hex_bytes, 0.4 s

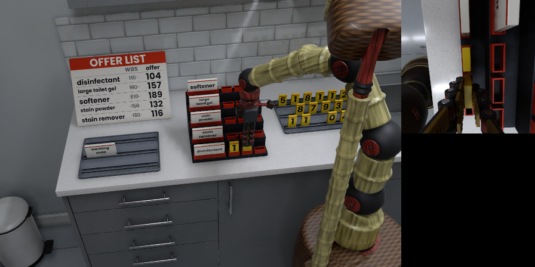R 146 1055 1248, 0 100 1, -11 -1 99, 11. Base. Camera 1142, -2 63 78, 100 3 0

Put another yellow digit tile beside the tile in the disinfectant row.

8017F88AD800800800FFB800800800
